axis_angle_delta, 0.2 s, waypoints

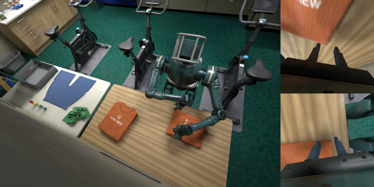R 288 26 899, -1 -34 -94, -100 -6 3, 42. L 536 80 897, 1 -41 -91, 100 8 -3, 42. Base. Camera 869 80 2079, -43 -32 -85, -41 90 -13

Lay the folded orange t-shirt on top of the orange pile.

right position: -0.3 1.8 -1.5; rotation: -0.71 -0.08 -0.70 6.4
left position: -0.5 -2.2 -1.6; rotation: -0.40 -0.20 -0.90 5.0
base: 0.0 0.0 0.0
